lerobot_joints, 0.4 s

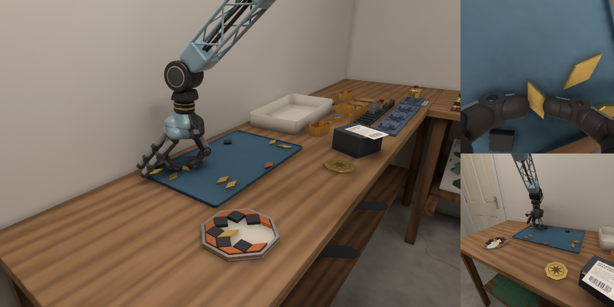R joints 6 67 0 67 4 44 -49, 913 -76 13, 6 4 -100, 76 65 7, 13, tips 0 -20 159, 30 124 157, 0 16 161, -30 124 157. Torso joints 577. Camera 515 715 445, 28 -87 -41, -96 -30 -2
{"j1.pos": 6.2, "j2.pos": 66.8, "j3.pos": 0.3, "j4.pos": 66.5, "j5.pos": 3.7, "j6.pos": 43.6, "j7.pos": -49.1, "grip.pos": 8, "thumb_x.pos": 0.0, "thumb_y.pos": -20.2, "thumb_z.pos": 158.8, "index_x.pos": 30.3, "index_y.pos": 124.4, "index_z.pos": 157.2, "middle_x.pos": 0.0, "middle_y.pos": 16.0, "middle_z.pos": 160.7, "ring_x.pos": -30.3, "ring_y.pos": 124.2, "ring_z.pos": 157.3, "t1.pos": 576.9}

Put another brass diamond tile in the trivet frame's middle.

{"j1.pos": 6.2, "j2.pos": 66.6, "j3.pos": 0.3, "j4.pos": 66.6, "j5.pos": 3.7, "j6.pos": 43.7, "j7.pos": -49.1, "grip.pos": 0, "thumb_x.pos": 0.0, "thumb_y.pos": -20.2, "thumb_z.pos": 157.0, "index_x.pos": 30.3, "index_y.pos": 114.7, "index_z.pos": 165.3, "middle_x.pos": 0.0, "middle_y.pos": 12.1, "middle_z.pos": 158.8, "ring_x.pos": -30.3, "ring_y.pos": 115.9, "ring_z.pos": 163.3, "t1.pos": 576.9}
